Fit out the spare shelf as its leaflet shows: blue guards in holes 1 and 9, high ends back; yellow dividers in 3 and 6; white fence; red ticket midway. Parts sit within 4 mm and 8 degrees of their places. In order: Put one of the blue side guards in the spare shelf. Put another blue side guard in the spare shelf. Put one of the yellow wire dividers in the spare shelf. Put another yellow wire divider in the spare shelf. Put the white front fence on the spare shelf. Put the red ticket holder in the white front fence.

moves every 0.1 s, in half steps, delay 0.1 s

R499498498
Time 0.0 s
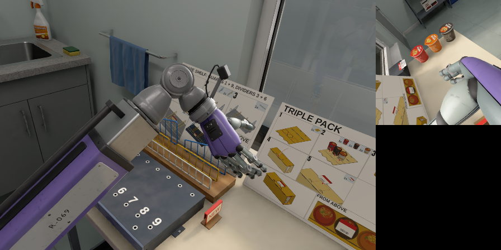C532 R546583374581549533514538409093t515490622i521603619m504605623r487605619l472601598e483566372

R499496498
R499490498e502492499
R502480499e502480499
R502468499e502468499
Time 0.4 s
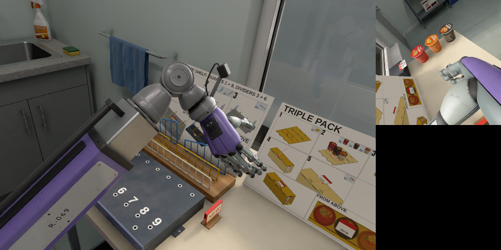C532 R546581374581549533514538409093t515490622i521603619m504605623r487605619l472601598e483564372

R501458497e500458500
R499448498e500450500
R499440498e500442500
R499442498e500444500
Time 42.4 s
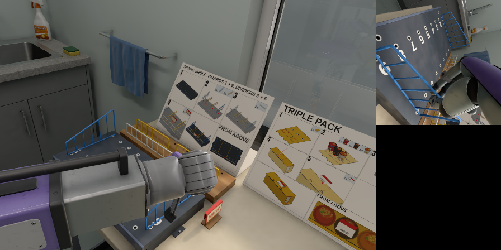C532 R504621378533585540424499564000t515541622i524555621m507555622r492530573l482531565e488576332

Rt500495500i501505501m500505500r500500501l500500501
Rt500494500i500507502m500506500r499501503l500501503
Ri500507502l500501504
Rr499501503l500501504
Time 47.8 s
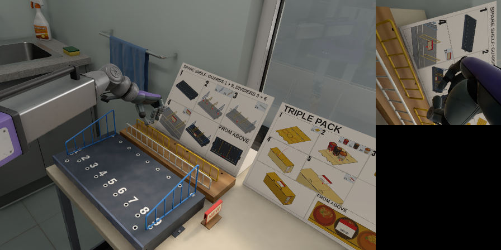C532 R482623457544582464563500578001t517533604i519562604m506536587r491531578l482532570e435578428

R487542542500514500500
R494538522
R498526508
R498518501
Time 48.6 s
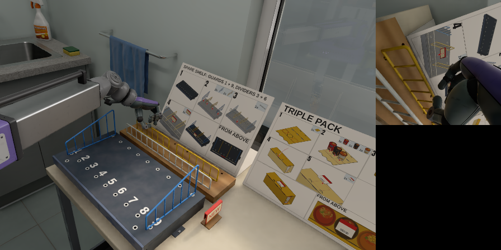C532 R480633463542582462567500574001t517533604i519562604m506536587r491531578l482532570e434587436

R501504497
R500510496
R500518496
R501522497t500501500i500499500
R501518497t500505500i500496499
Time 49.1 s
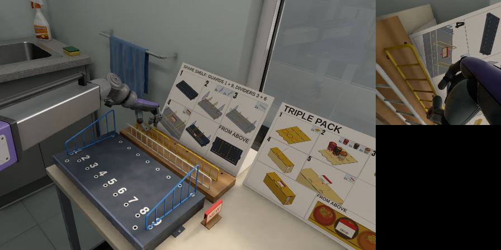C532 R480635463542582462567500574001t517533604i519562604m506536587r491531578l482532570e434590436

R499512498i500496499
Rt500502500i500499500
R499500498t500501499i500498499m500499498r500500498l501500499
Rt500498500i500499500m500500499r500500499l500501500
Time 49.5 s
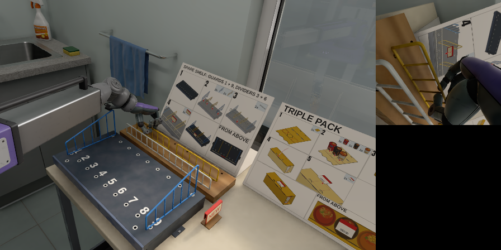C532 R480638463542582462567500574000t517538604i519559604m506536587r491531578l482532570e434592436

Rt500501500i501496499m500501500
Rt500503501i500496500m500501501
Ri500496499m500500501
Rt500504500i500497499
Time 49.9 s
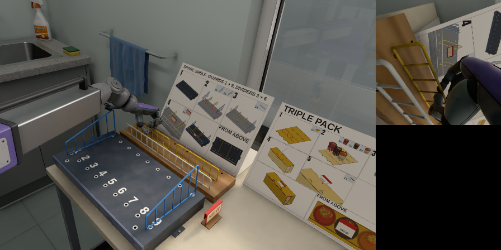C532 R480638463542582462567500574000t517539605i519555603m506536587r492531578l481533570e434592436

Rt500500499i500498499l501500500
Rt501502497i501496498m500499496r500499497l501499498
Rt501503497i501496497m500498496r500499496l502499496
Rt501505497i501495497m500498496r500499496
Rm500498496r500499496l502500496
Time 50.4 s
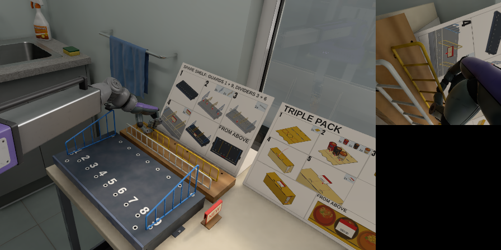C532 R480638463542582462567500574000t518539603i520554602m506535583r492530575l482532567e434592436

Rm500498496r500499496l501499496
Rm500499496r500499496l501499496
Rm500499496r500499496l501499496
Rm500499496r500499496l501500496
R499492498m500499496r500499496
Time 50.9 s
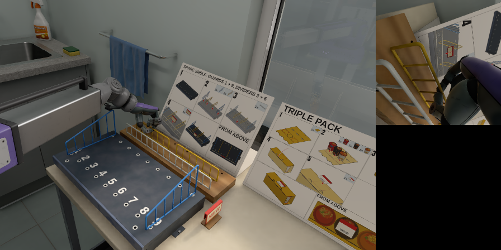C532 R480638463542582462567500574000t518539603i520553602m507533577r492529569l484530560e434592436

R499484498m500499496r500499496l500500498
R499472498
R500462496i501497498m500500497r500500497l500500499
R500446496499498498500
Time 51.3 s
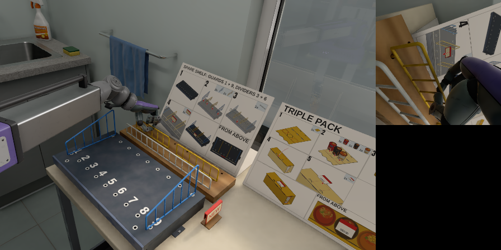C532 R480634463542582462567500574000t518539603i520553602m507532573r492528566l483530557e434588436

R499426494499492498500
R495420491500482500500m500501498r500501498
R493428488500472500500t500504498
R492440482500464500500
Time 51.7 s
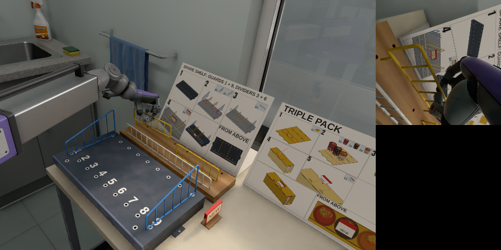C532 R480621463545582465561500579000t518539603i520553602m507532571r492528565l483531557e433576431

R491450475502460499500t501505498
R488458467503460501500i500496498
R484464463503460501500r499500498
R481476458500460500500
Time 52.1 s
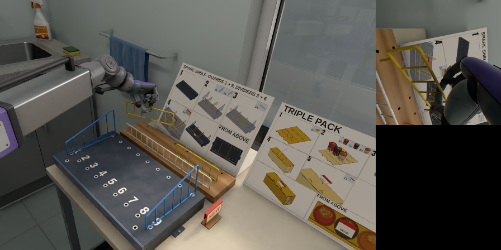C532 R478612458553582479537499593000t518540604i520553603m507533570r492529564l483531557e434569416

R480488454500460500500
R478496450501460502500
R478502450501460502500
R477504451501460502500
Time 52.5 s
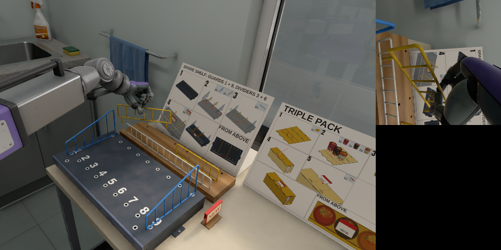C532 R473610449557582497506499600000t518540604i520554603m507533570r492529564l483531557e435568400

R473508453501460502500
R470508455501460502500
R469508458501460502500
R468510461501460502500
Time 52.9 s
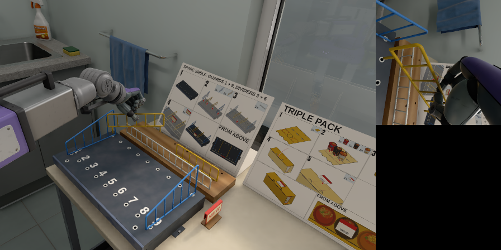C532 R467612441556582514478499598000t518540604i520554603m507533570r492529564l483531557e436570386

R466510464501458502500
R464512465500458500500
R462512469498460501500
R462514469499460503500
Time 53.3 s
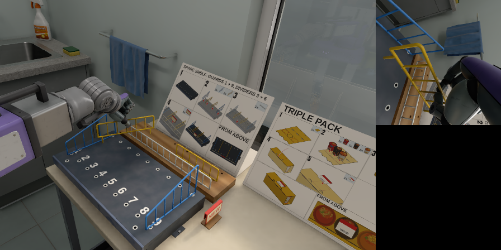C532 R460614435550581529452499588000t518540604i520553603m507533570r492529564l483531557e437572376

R461514472499460503500
R459520473499464503500
R459526473499472503500
R464530477499482503500
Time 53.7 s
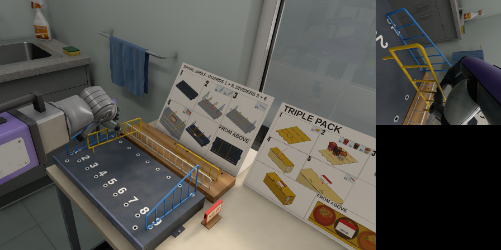C532 R452617431542582540434498575000t518540604i520553603m507533570r492529564l483531557e438575371

R477528483
R491522492
R497518495
R499512498
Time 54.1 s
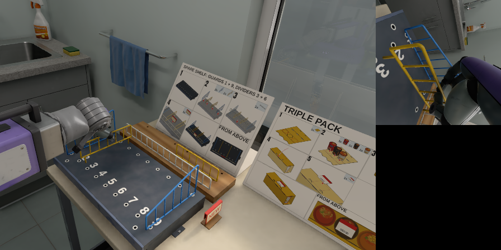C532 R448623428539582542430498571000t518540604i520554603m507533570r492529564l483531557e436579369

R499504498
hold
hold
R502500496
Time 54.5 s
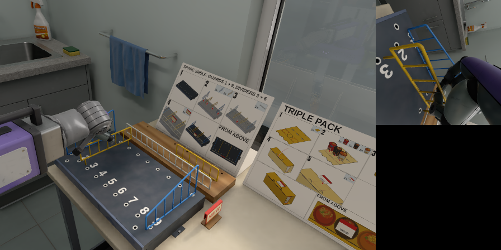C532 R448624428539582541430498571000t518540604i520553603m507533570r492529564l483531557e436580369

R502504496
R502506496500498500500
R502506496
R502504496
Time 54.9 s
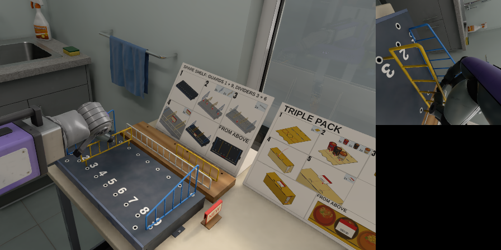C532 R448625428539582542429498570000t518540604i520553603m507533570r492529564l483531557e437581369

hold
hold
hold
R499500498
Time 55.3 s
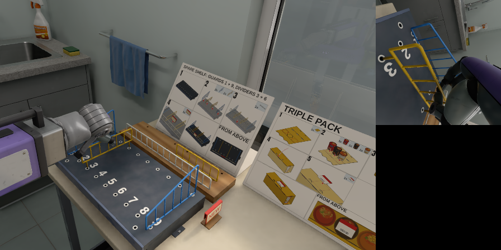C532 R449626428539582542429498570000t518540604i520553603m507533570r492529564l483531557e437581369

R499502498
R499506498
R499508498
R499506498
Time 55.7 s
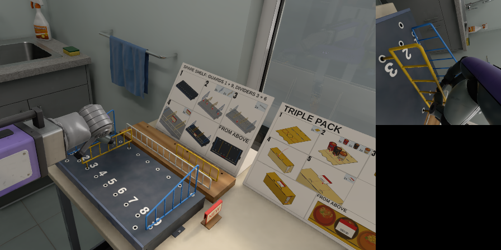C532 R448627428539582542429498570000t518540604i520553603m507533570r492529564l483531557e437582369

hold
R501498497
hold
hold
R499504498
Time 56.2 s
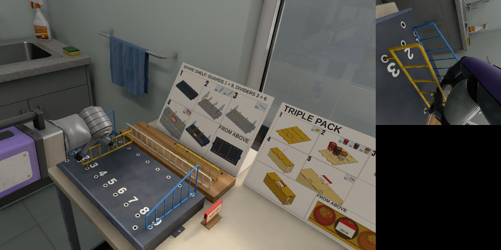C532 R448628428539582542429498570000t518540604i520553603m507533570r492529564l483531557e437583369

R500510500
R500512500
R501512497
R501514497
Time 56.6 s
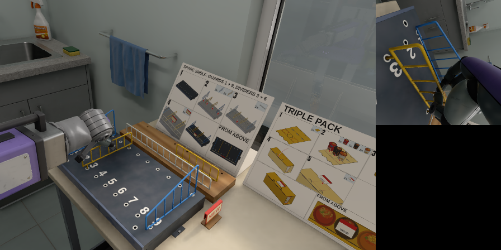C532 R448630428539582542429498570000t518540604i520553603m507533570r492529564l483531557e437585369

R501514497
R499510498
R499504498
hold
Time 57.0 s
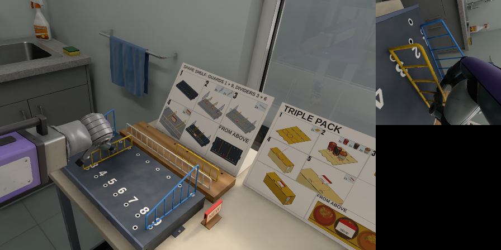C532 R448633428539582542429498570000t518540604i520553603m507533570r492529564l483531557e437587369

hold
Rt500504497i500497498r500500499
Rt500501499i500499499
Rt500499500i500501500r499500500
Rr499500500
Rt500499500i500501500r500500499
Rt500499500r500500499
R501500497t500496502i499503501
Rt500494500i499507502m500500504r500500503l500500503
Ri499506501m500501506r500499505l500500505
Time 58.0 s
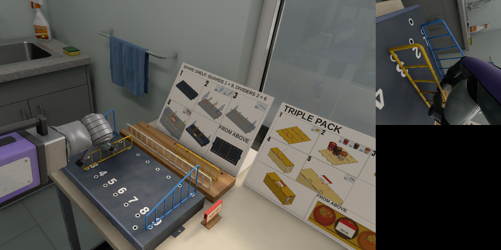C532 R448633428539582542429498570000t518533605i519560604m507533572r492528566l482530558e437587369

Rt500499499m500502511r500502509l500501510
R501496497t500500499i500502500m500501506l500501506
R501490497i500502500m500501503r500501504
R501480497t500499500m500501505r499501503l500501502
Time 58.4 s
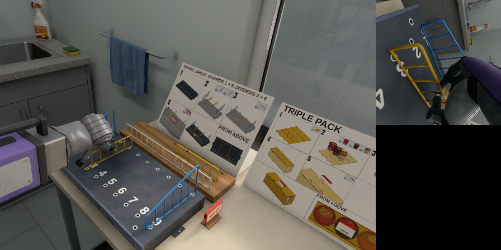C532 R448632428539582542429498570001t518533603i518563605m507534580r492530574l482531565e437586369

R502464499r499501504l500501505
R508454498500502500500m499501505l500501505
R529452498500512500500m499501503
R551456496502522499500t500502500i500499500
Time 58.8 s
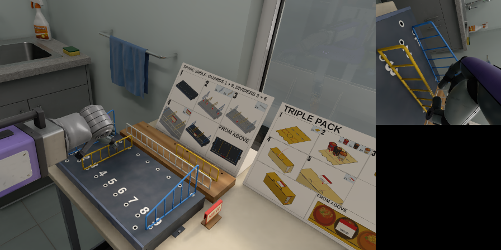C532 R451624428540582540431498572002t518532604i518564605m506535585r491531578l482532570e438580369

R561470498502532499500t500502499i500498499r500500499
R561484498500536500500t500501500i500499500m500501501
R556496498500538500500t500501500i500498500m500501500
R555500496500540500500t500504499i500496499m500499497r500499496l501500498
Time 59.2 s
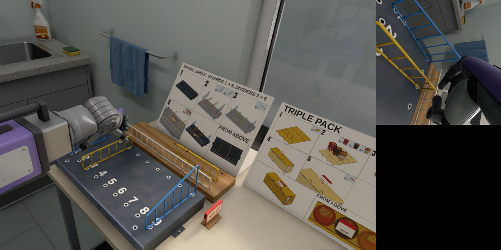C532 R463621428548582530450498586001t518534604i518562604m506536586r491531578l482532570e441577370

R554504497499540498500t500500501i500499500m500500501r500500499l500500501
R555504499499540498500t500499500i500501500
R555504499499540498500m500501502r500500501
R554504497499540498500t500499500
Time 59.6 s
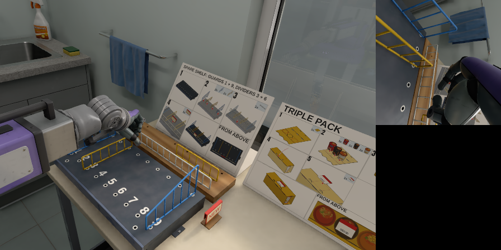C532 R474622427554583515475499597000t518534604i519562604m506536587r491531578l482532570e443578373

R554506497499540498500
R556506498499540498500
R556504498499540498500
R556504498501540497500
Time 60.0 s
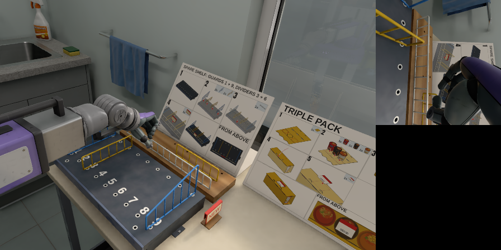C532 R486623427556583499502499600001t518534604i519562604m506536587r491531579l482532570e446578379

R556504498501540497500
R556506498499540498500
R556506498499540498500
R556506498499540498500
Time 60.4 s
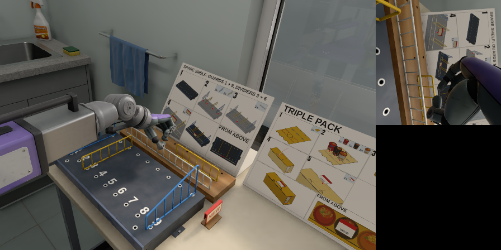C532 R499624426554582482533499595001t518534604i519562604m506536587r491531579l482532570e450580386

R558504497499540498500
R558504497500540500500
R559508499500540500500
R561510498499538498500
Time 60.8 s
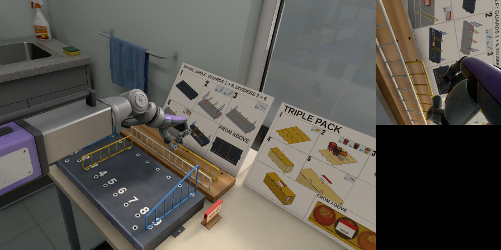C532 R509626426548583470554499584001t518534604i519562604m506536587r491531579l482532570e458581395

R563516497499530498500
R562520495499522498500
R545524495500512500500
R526522497
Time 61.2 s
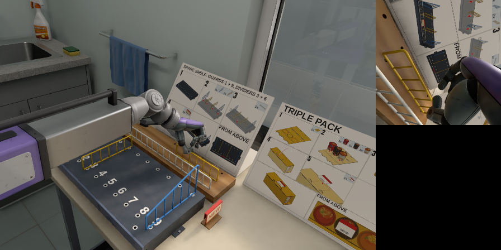C532 R520630425542582462568500574001t518534604i519562604m506536587r491531579l482532570e467584402

R510520497500502500500
R503514498
hold
hold
